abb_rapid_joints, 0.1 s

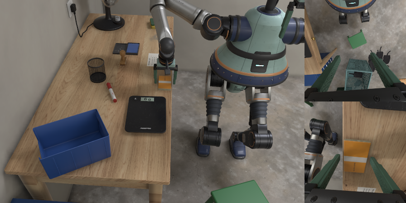R joints 48 123 -67 136 -81 75 15, 162 -435 21, -18 0 -98, 1 -100 0, 80. L joints 157 -3 -122 58 -18 107 -129, 348 -2 397, 0 0 -100, 0 100 0, 80. Torso joints 192. Camera 1198 -436 843, -73 -4 -68, -7 100 1
T_ROB_R: MoveAbsJ [48.1,122.9,-66.7,136.0,-81.1,75.4,14.8], vmax, fine, tool0;
T_ROB_R: g_MoveTo 80.0;
T_ROB_L: MoveAbsJ [157.3,-2.7,-122.1,57.8,-18.5,106.6,-129.2], vmax, fine, tool0;
T_ROB_L: g_MoveTo 80.0;
Set_torso [192.3];

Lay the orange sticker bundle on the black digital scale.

T_ROB_R: MoveAbsJ [47.7,122.5,-67.6,135.9,-82.1,74.5,15.0], vmax, fine, tool0;
